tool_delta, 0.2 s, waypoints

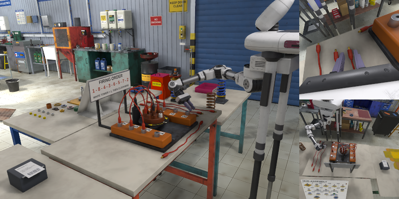R 275 610 1615, 56 62 -55, -70 0 -72, 28. Base. Camera 662, -1 31 95, 100 4 0

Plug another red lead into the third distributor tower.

R495501515503500498500 B500500500
